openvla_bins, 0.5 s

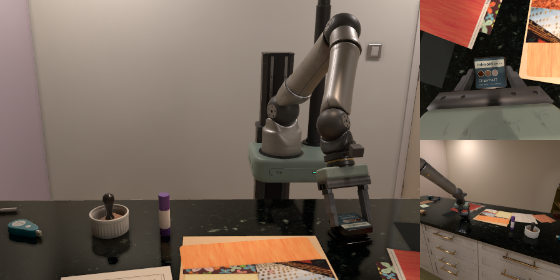R 321 181 937, 12 97 -19, -97 7 -24, 72. Camera 476, 0 -96 -28

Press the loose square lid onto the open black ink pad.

129 136 130 128 126 127 145
